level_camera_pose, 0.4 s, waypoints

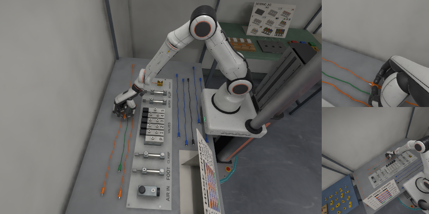R -175 869 553, 2 90 -43, -100 1 -2, 0, tips 25 51 154, 26 78 156, 9 63 90, -15 60 80, -31 59 73. Base. Camera 903, 5 80 59, 100 -6 0
R456717388502590457400501498000t500500500i500500500m500500500r500500500l500500500 B500500500

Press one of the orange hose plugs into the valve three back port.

R483702385546575453412545485000t501514493i503487492r500501500l501500500
